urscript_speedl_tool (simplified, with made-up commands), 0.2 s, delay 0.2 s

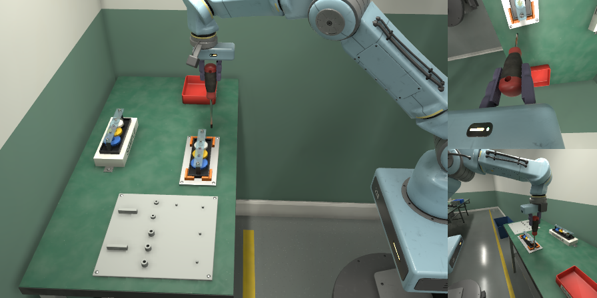R -50 543 944, 0 100 -2, -100 0 3, 31. Base. Camera 741, 0 65 76, 100 0 0

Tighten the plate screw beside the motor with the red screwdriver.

speedl(in_tool([0.095, 0.047, -0.045, 0.02, -0.01, -1.39]), a=5)
rq_move(250)
set_base([0.000, 0.000, 0.00])
